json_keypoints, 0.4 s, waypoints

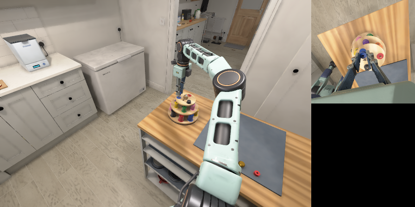R 651 -205 1072, -1 -1 -100, 56 -83 1, 22. Base. Camera 2 115 1581, 74 -18 -65, -24 -97 0
{"arm": {"points": [652.1, -203.5, 1192.3, 639.4, -187.5, 1072.2, 663.0, -222.7, 1072.5]}, "base": [0.0, 0.0, 0.000]}

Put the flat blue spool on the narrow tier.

{"arm": {"points": [651.7, -203.2, 1172.0, 640.5, -189.4, 1051.9, 661.0, -220.1, 1052.2]}}
